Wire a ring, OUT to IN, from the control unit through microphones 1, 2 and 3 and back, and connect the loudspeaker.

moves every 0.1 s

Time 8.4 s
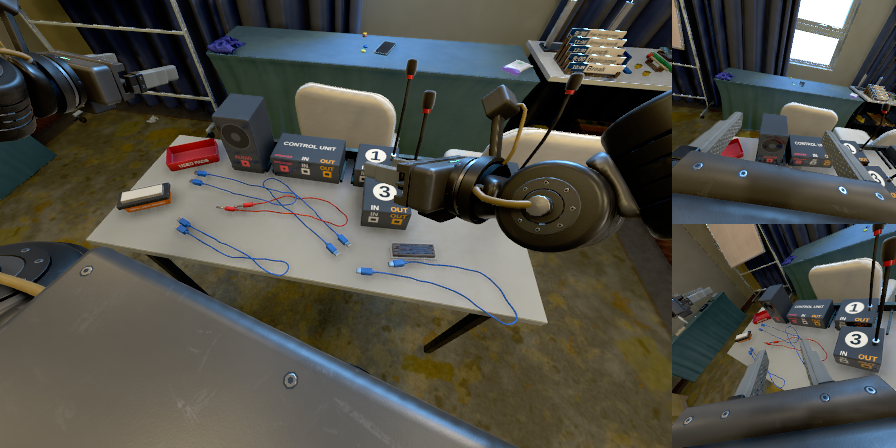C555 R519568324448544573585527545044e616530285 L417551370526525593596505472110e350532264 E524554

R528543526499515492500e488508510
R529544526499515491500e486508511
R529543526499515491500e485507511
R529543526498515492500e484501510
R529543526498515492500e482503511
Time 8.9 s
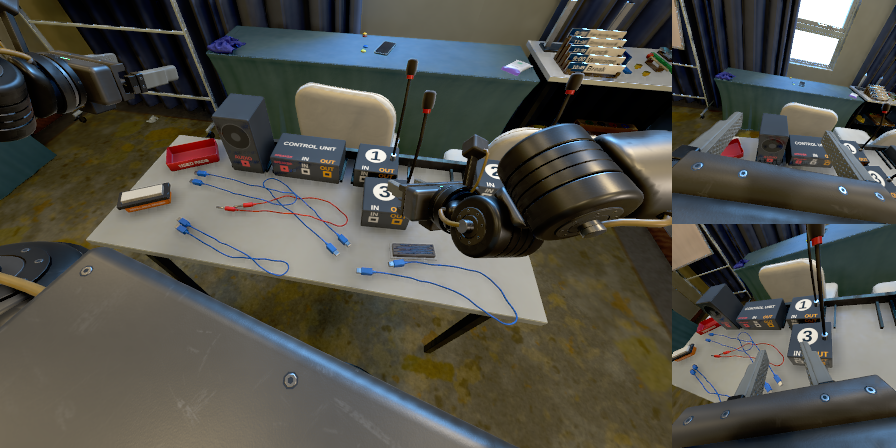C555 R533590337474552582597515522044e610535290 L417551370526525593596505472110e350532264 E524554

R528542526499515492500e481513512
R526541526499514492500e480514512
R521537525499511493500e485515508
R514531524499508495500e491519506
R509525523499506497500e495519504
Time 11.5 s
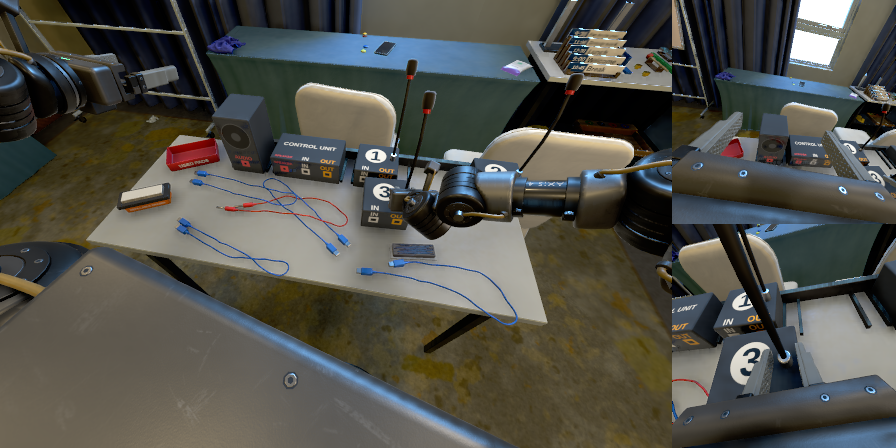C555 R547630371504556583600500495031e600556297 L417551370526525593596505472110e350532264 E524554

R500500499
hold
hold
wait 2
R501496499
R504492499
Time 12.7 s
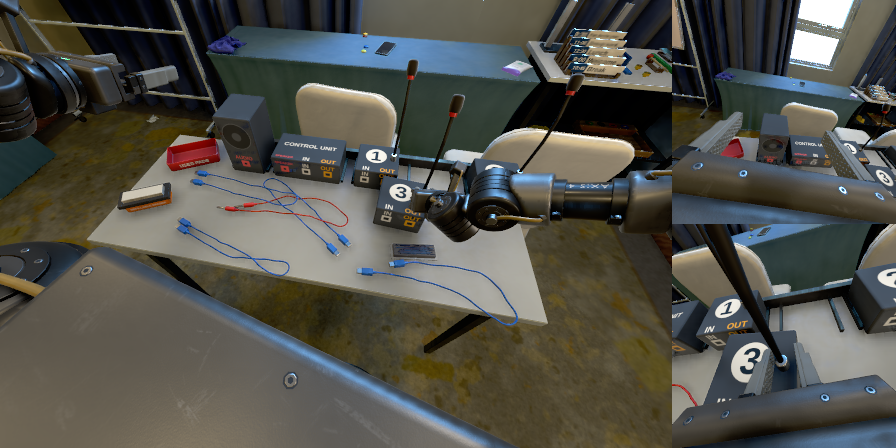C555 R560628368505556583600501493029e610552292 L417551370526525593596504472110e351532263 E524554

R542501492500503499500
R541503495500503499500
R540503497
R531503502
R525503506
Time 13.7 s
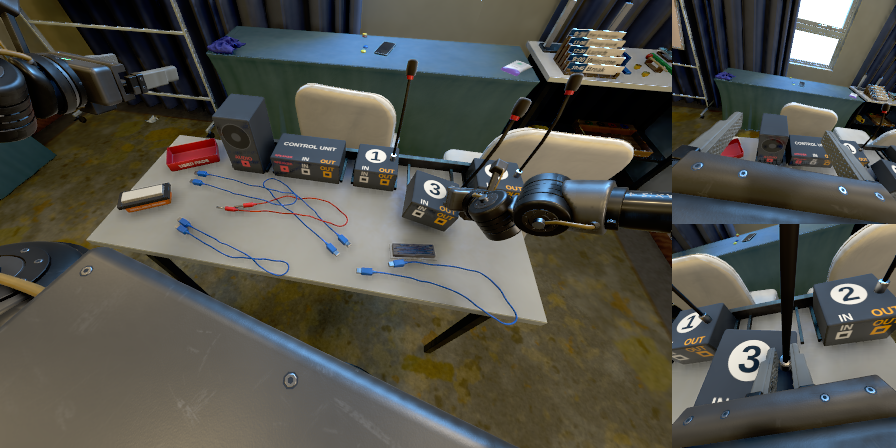C555 R582627369509556583599500489017e622549284 L417551370526525593596505472110e351532264 E524554

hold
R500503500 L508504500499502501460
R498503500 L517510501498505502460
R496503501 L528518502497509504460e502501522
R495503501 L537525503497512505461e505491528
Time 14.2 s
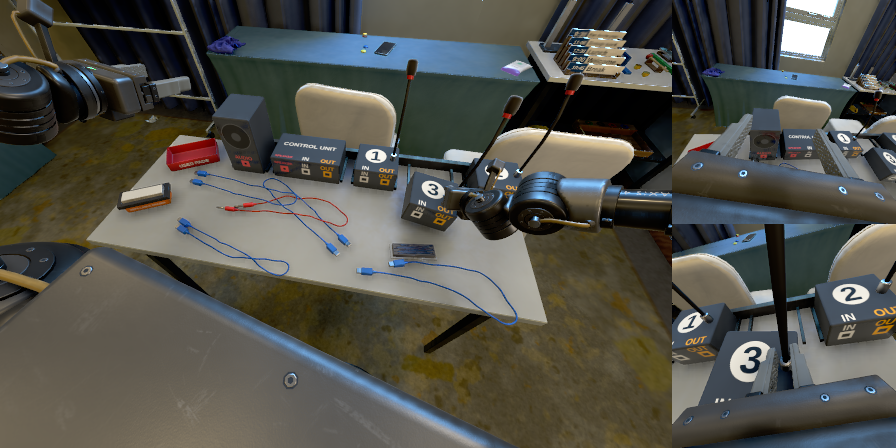C555 R580627370510555583599499489018e621549285 L426557370534529590593508463077e351532269 E524554

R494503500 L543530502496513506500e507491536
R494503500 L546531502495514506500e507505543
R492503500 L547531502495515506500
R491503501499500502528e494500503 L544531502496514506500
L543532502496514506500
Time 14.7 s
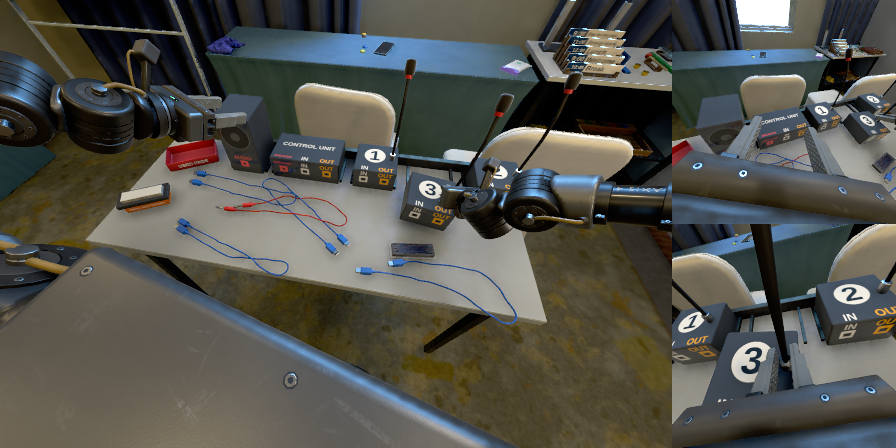C555 R578626370511555583599498488017e619548287 L450573372551541576578514439060e355538293 E524554

R492504502 L542532502495515506500
L543532502495515506500
R500501498 L546531501495515506500
R500498491 L546530500495514507500
R498497485500500501524 L545530500496514507500
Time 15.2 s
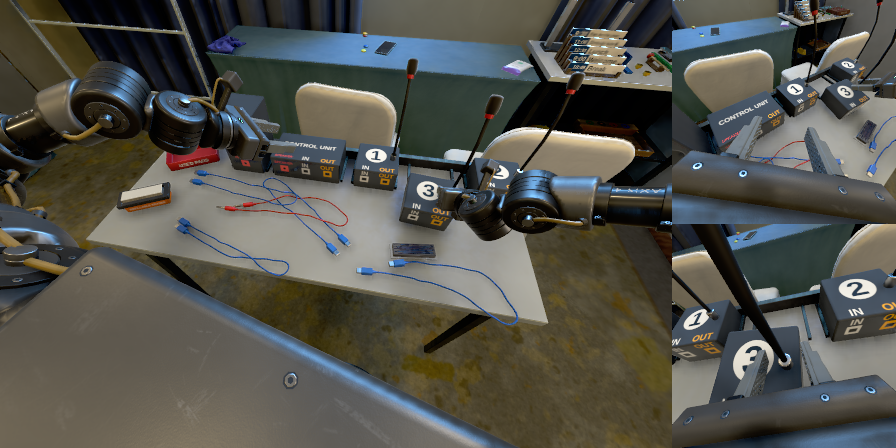C555 R576627368509556582599500488052e619549286 L475591372564554555557515419060e368561318 E524554

R495497478 L543531500496514506500
R492498471498501500500 L542532500495514506500
R486501465493502501500e494497504 L543531500495514506500e541521529
R481505463489503502500e484495512 L543531500495514507500
R481509467489504501500 L542531500495514507500
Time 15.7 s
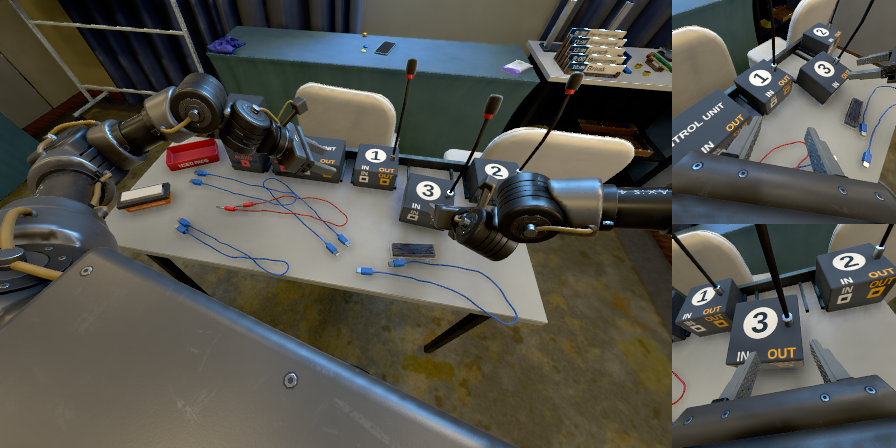C555 R570627351511565575599501485069e618547287 L498608373569566531531512406060e390576336 E524554

R485513474491504500500 L542531500495514506500
R491519486494503500500 L542530501496514506500
R496525495496502501500 L542531500496515506500
R500528501 L543531500496515506500
R501527503 L542531500496514507500
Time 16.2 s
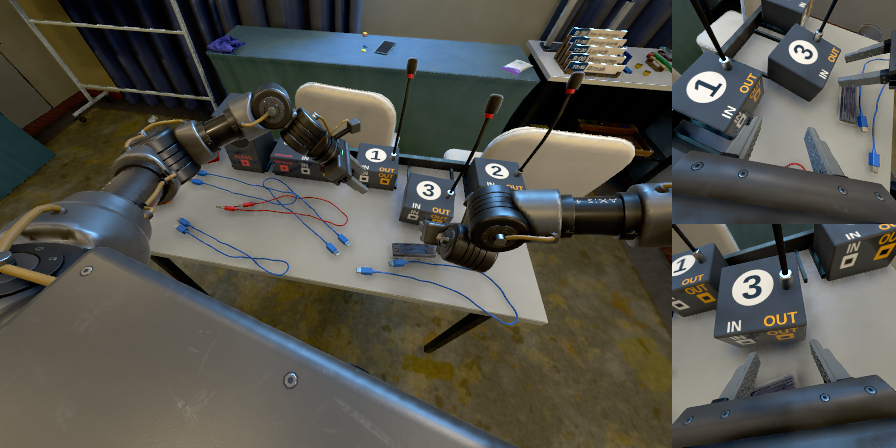C555 R566638345513571569598500482069e612554291 L519623373567574508505506400060e417583346 E524554

R501524504 L539529500496513506500
R501519503 L536528499496511505500
R500512502 L529526498498508504500
R500507501 L522522497500505503500
L519521497500503502500
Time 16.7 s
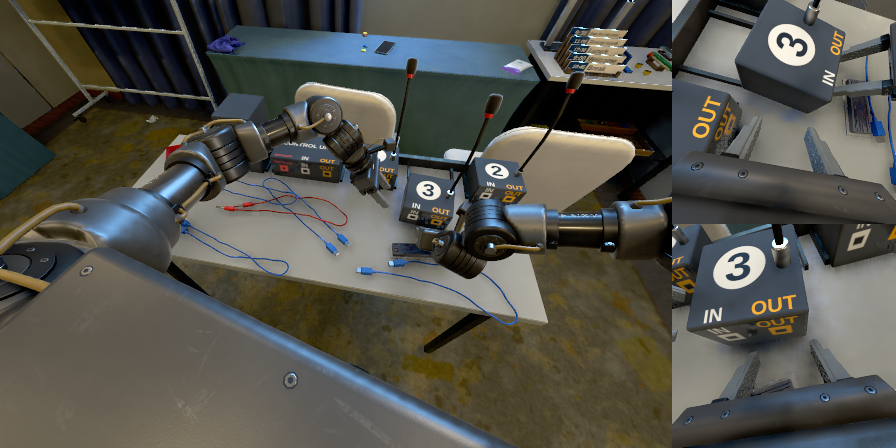C555 R567647347513571569598500481069e612561290 L537638372559580492486501401060e442584350 E524554

L518519497500503501500
L515514497500502501500
L513507498500501501500
L511503498
L510501497
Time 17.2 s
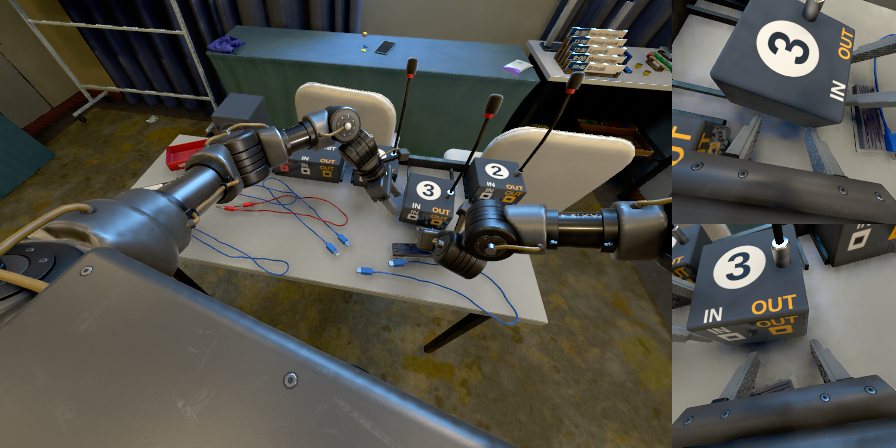C555 R567647347513571570598500482069e612561290 L546645371558581489482500402060e452585349 E524554

L509500498
L512499498
L513499497
L513499497
L511499497
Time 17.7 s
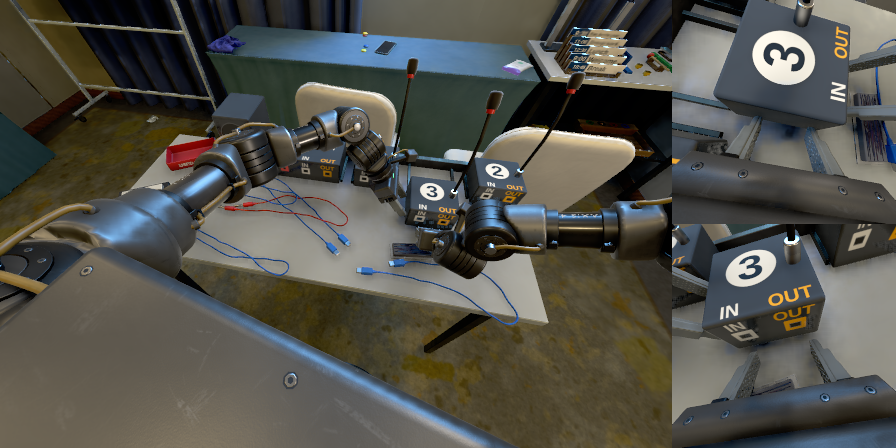C555 R567647347513571569598500482069e612561290 L550645370557581490482500402060e457584349 E524554

L510499497
hold
hold
hold
hold
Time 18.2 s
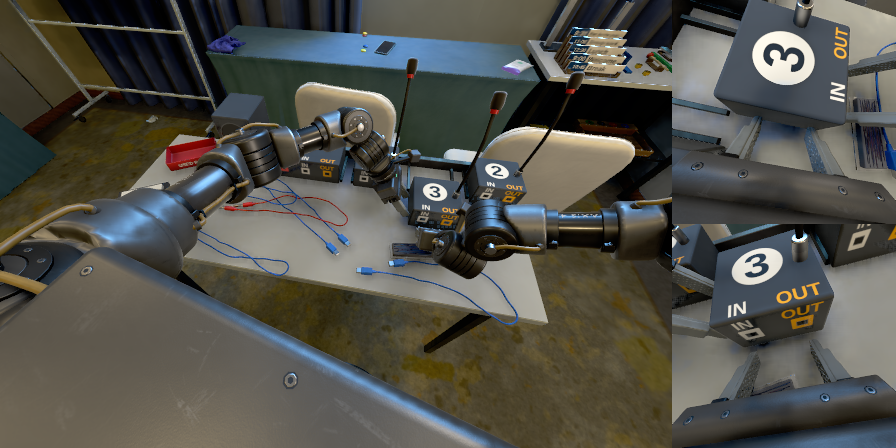C555 R567647347513571570598500482069e612561290 L552645370557581490483500402060e459584348 E524554

R502500502 L504500499
R504500505 L506500498
R505500507 L507499498
R504500506 L507499498
R502500503
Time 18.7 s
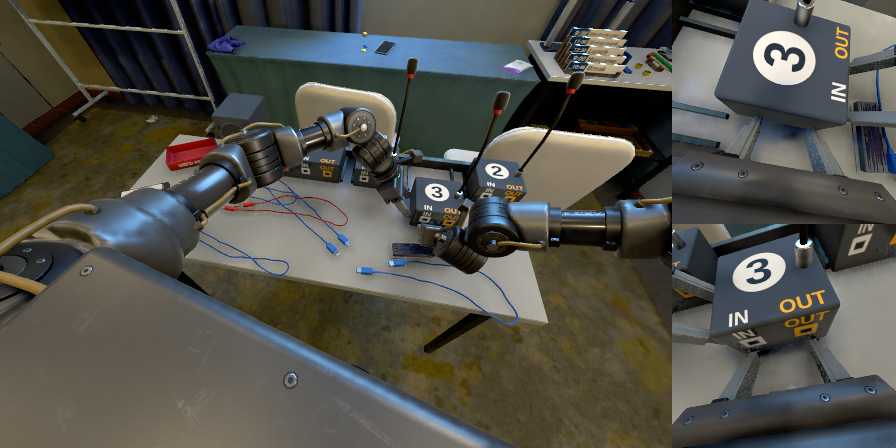C555 R568647350513571569598500482069e613560290 L554645370557581490483500402060e460584348 E524554

R501500501
Re498497501
hold
hold
hold
hold
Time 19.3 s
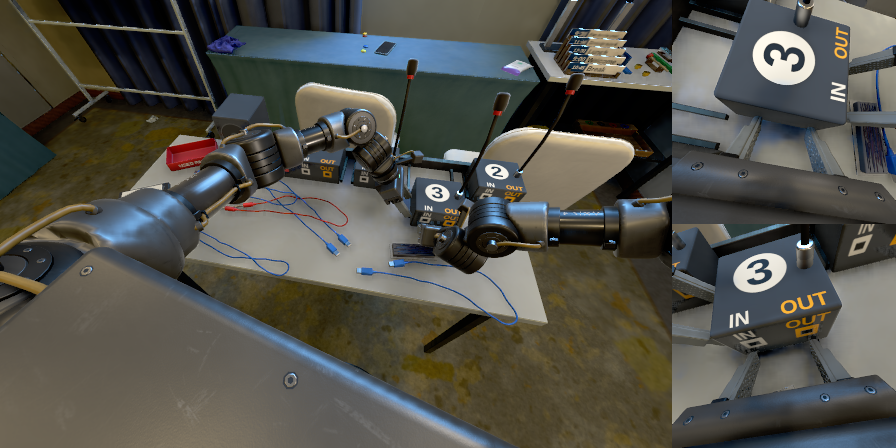C555 R568647350513571570598500482069e612560290 L554645370557581490483500402060e461584348 E524554

R502500501500498499500 L500499499
R503500502500497499500 L498499499
R502500504 L495500500
R499500505 L492499501
R497499506 L491498502
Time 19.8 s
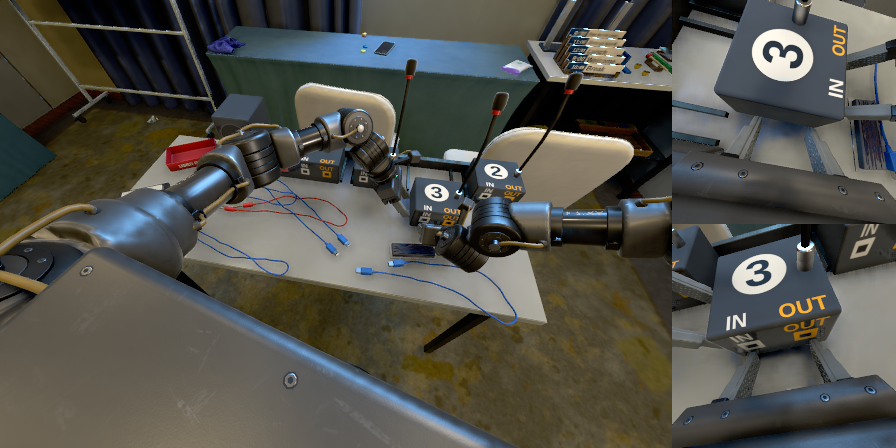C555 R569648351512571570599500484069e613559290 L552645370558581490482500402060e458584349 E524554

R498499507 L492497503
R500500508 L494497502
R502500509501501500500 L496497501
R503499510501502500500 L497498501
R503499511
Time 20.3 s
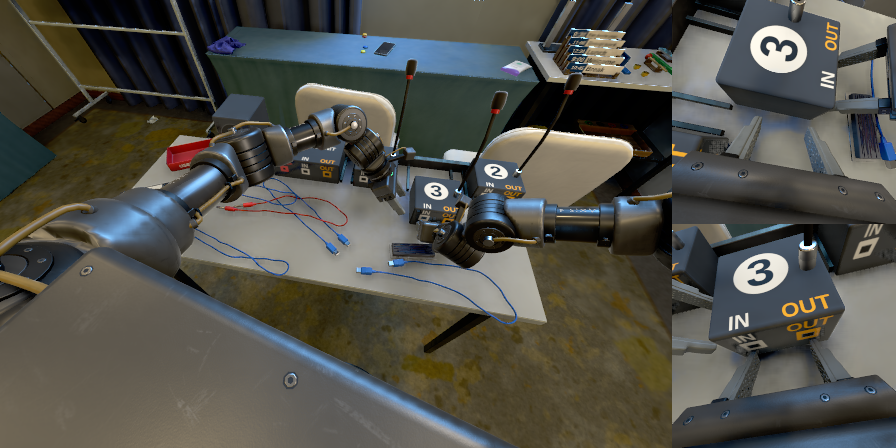C555 R568648353513571569598500482069e611560292 L549643371558581490482500402060e455584350 E524554

R503499511501500500500
hold
hold
R502499510
hold
L500502503
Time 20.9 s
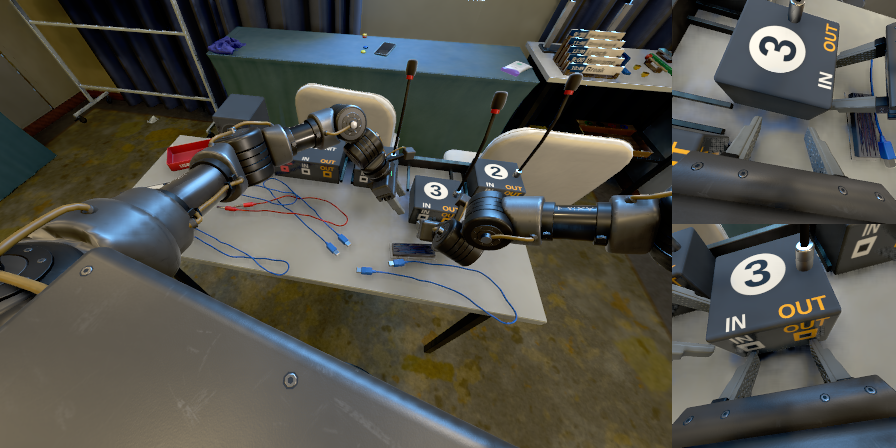C555 R569648354514572568598500480069e611560292 L549643371558581490482500402060e455584350 E524554

hold
L501502503
hold
hold
R502499509
R502498503
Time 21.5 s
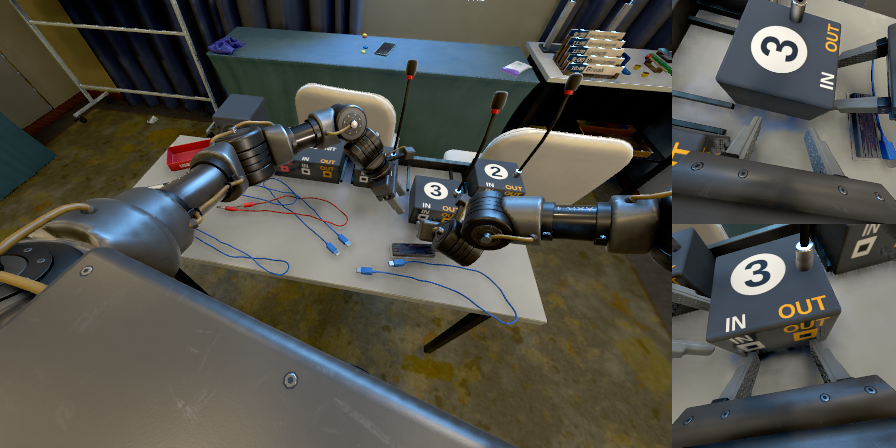C555 R569648354514572568598500480069e611560292 L549643371558581490482500402060e456584350 E524554

R502496495
R505495488
R511493484
R525488486
R539483490500500500500e533479477
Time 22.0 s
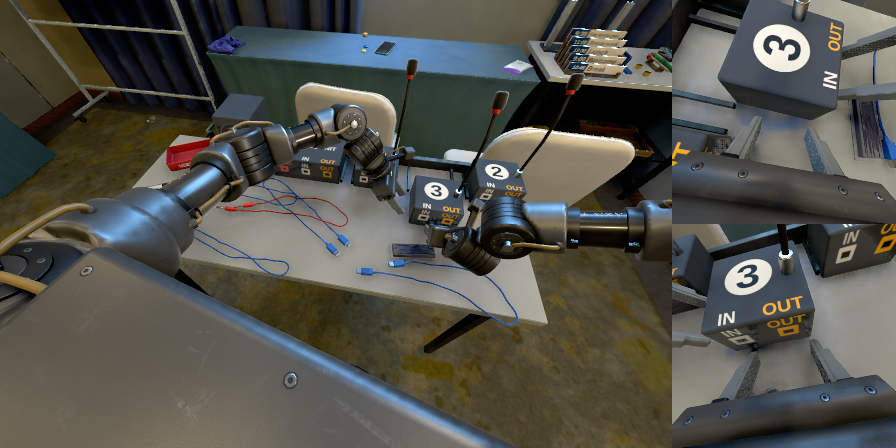C555 R575644348513571570598500482069e619557286 L549643371558581490482500402060e456584349 E524554

R546482491e538478471
R547481492e538480468 L501501500
R542484499e529485471 L503502499
R533487509e517488481 L505502498
R521493525 L506503499
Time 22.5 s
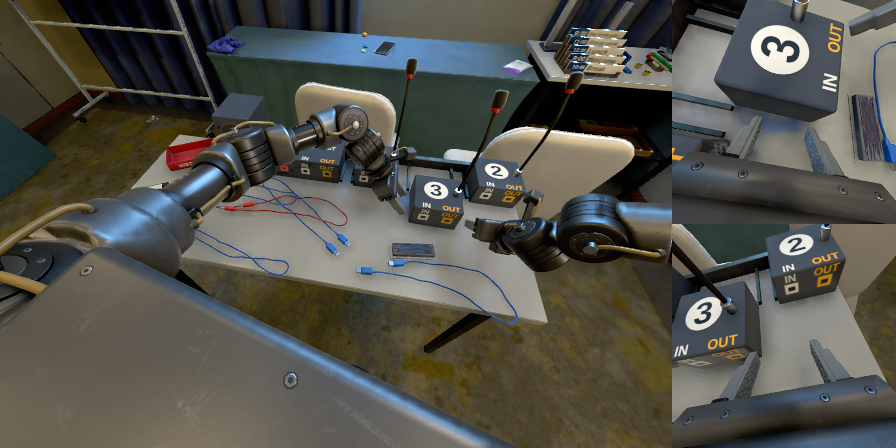C555 R597635347513571569598500482069e634547272 L550644371558581490482500402060e456584349 E524554

R512496539 L507504499
R507499546 L506504499
R505500546 L505502500
R503499537 L503500499
R500499525
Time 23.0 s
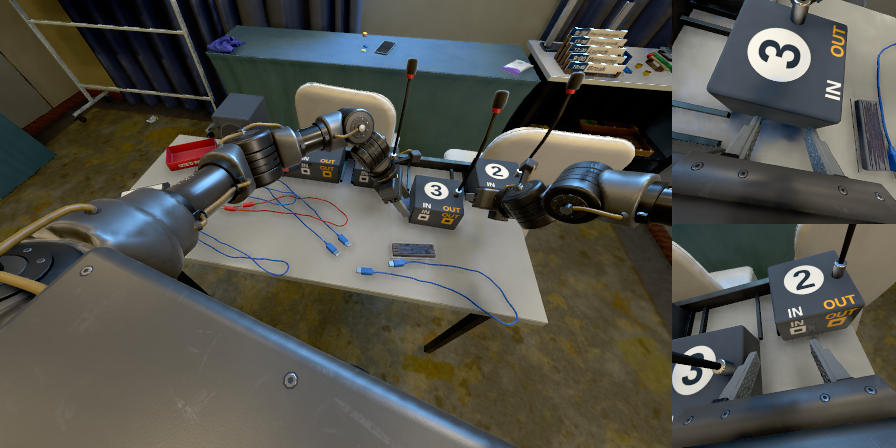C555 R602634369513571569598500482069e627549279 L553645370558581489482500402060e459584348 E524554

R497500513
R495500506
R494500503e494499504
R495499501e496497505
hold
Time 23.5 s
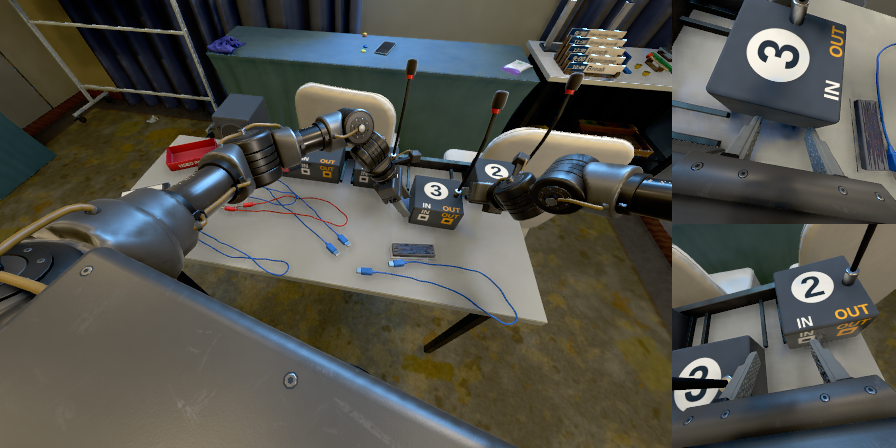C555 R600634373513571569598500481069e623549283 L553645370558581490482500402060e459584348 E524554

L501500500
hold
hold
R496500501
R495500501
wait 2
L500500500
R494500501 L499500500
L498500501
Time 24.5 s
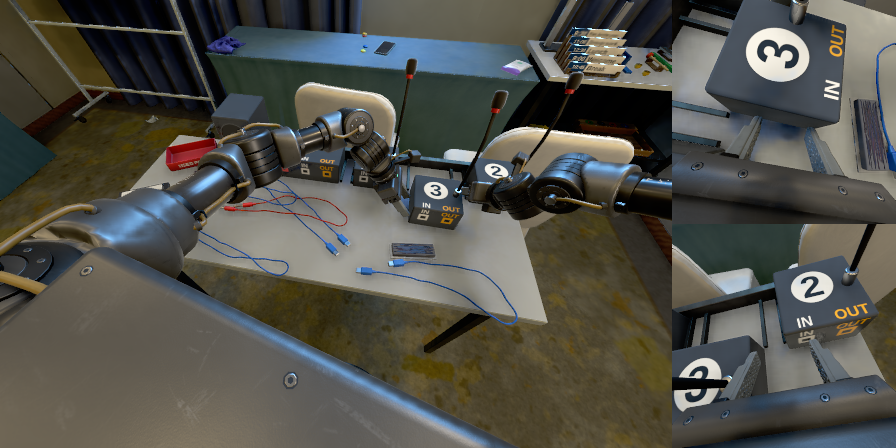C555 R600634373514571569598499481068e623549283 L552645370558581489482500402060e459584348 E524554

hold
hold
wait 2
L498500500
L498499499
L498498499
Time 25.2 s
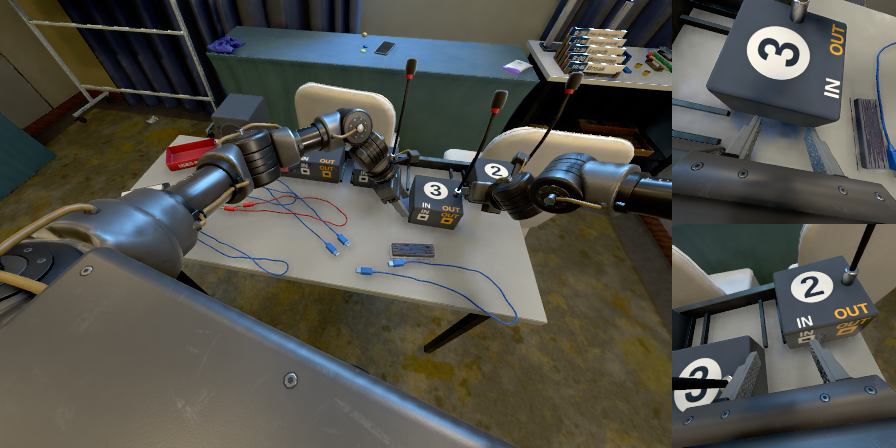C555 R599634373514571569598499481069e623549283 L552645370558581490482500402060e458584349 E524554

hold
hold
hold
R501499495 L496499500
R505498489 L492498501
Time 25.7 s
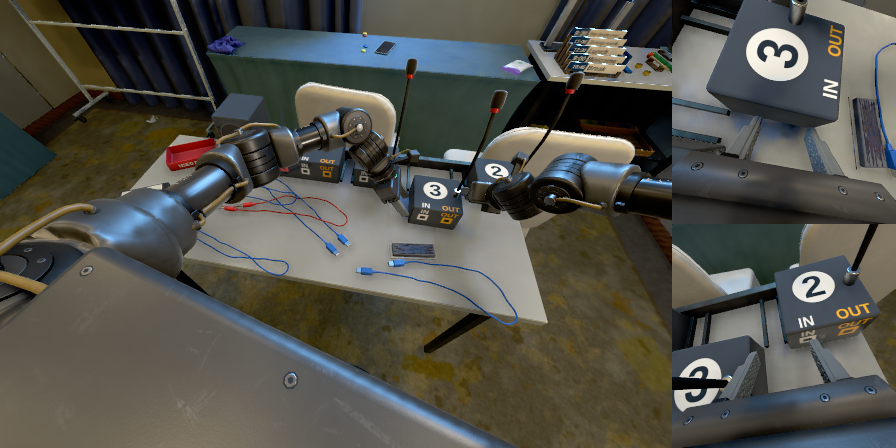C555 R599634373514571569598500481069e623549283 L551645370558581490482500402060e457584349 E524554

R505499478 L492498501
R500501468 L495498500
R497503458 L497499500
R494503452e519497482
R488505457e511498488
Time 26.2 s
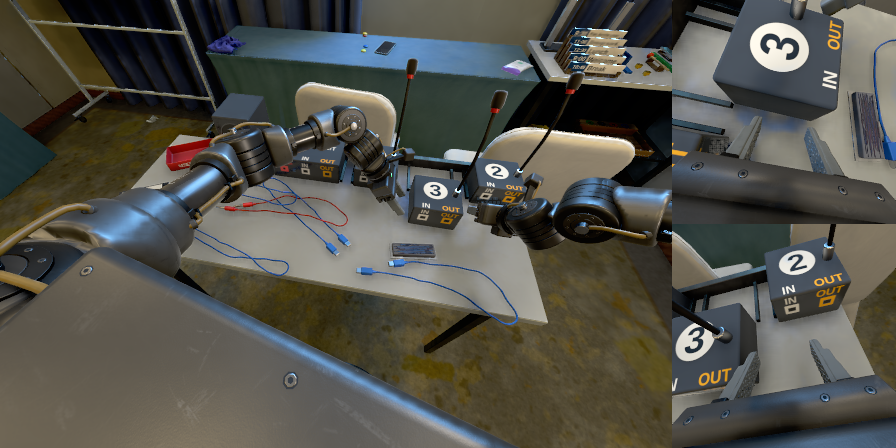C555 R600635356513571569598500482069e633548273 L549644370558581490482500402060e455584349 E524554

R482507467
R472511483
R463515497
R455518505
R453518509e460518533
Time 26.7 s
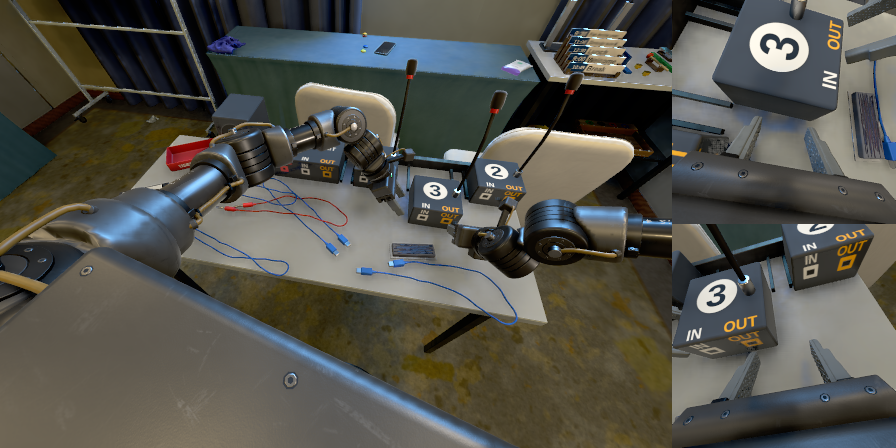C555 R583642345513571569598500482069e625554281 L549645370558581490482500402060e455584349 E524554

R457516509e461516529
R465513508
R479508509
R492503511
R499501513
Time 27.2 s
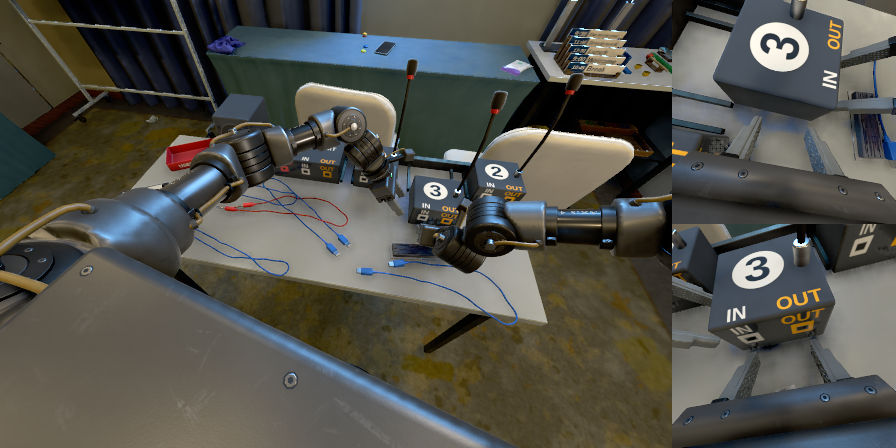C555 R568647350513571569598500482069e611560291 L549645370558581490482500402060e455584349 E524554

R502500513
R502500510
R502500509
R502500507
hold
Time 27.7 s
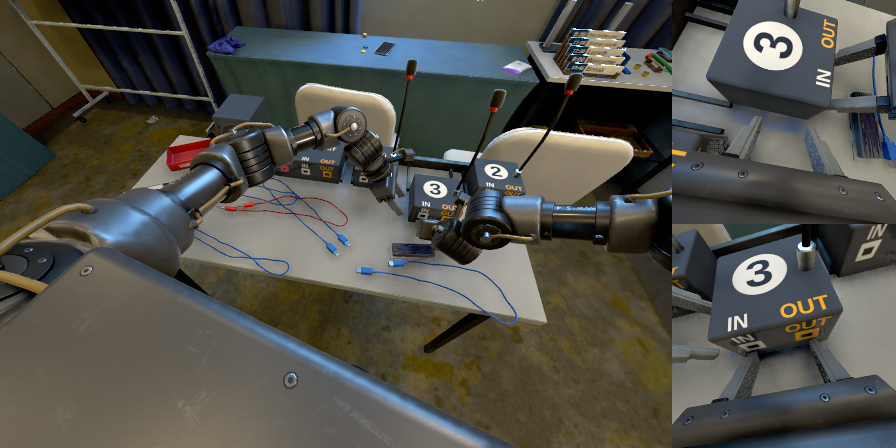C555 R568648355513571569598500482069e610560291 L549644371558581490482500402060e455584349 E524554

hold
hold
hold
hold
L501501500
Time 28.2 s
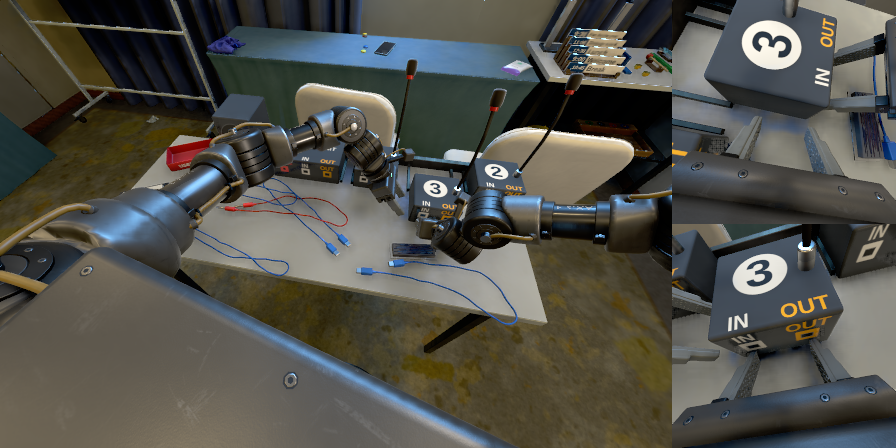C555 R568648355513571569598500482069e610560291 L549644371558581490482500402060e455584349 E524554

hold
L501500500
hold
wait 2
R502499510 L495495501500501500500
R504499517 L489490502500502500472
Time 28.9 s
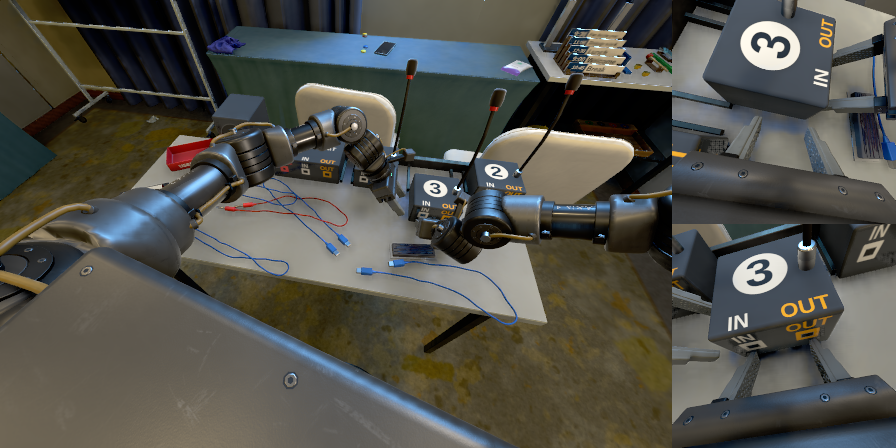C555 R568648355513571569598500482069e610560291 L549644370558581489482500402060e455584349 E524554

R506500526 L480486501500505500500
R506501530 L472486497499508499500
R506500532 L464491491499512499500
R500503500499500500500 L509504502500498500500
hold
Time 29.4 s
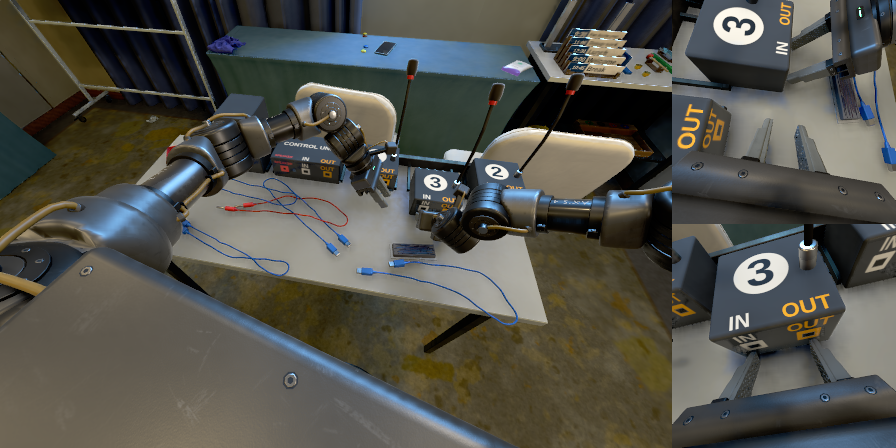C555 R570648361513571569598500482069e610560292 L540639370558580485474500403032e448581351 E524554

hold
L501500501
hold
L497500500500500500500
R501498501501500499500 L493499497500502500500
